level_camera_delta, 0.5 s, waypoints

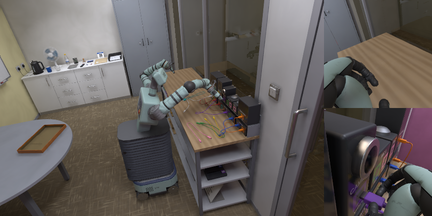R 405 876 1573, 55 82 12, 20 0 -98, 4, tips 15 27 91, 15 51 92, 6 38 53. L 32 771 2103, 52 85 3, 7 0 -100, 15, tips 14 -20 91, 14 -59 92, 6 -36 62. Base. Camera 1013, -7 49 87, 99 13 0

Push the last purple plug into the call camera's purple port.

R493501498500500500496t503521486i506478483m500501498 L500500500t500500500i500500500m500500499 B500500500
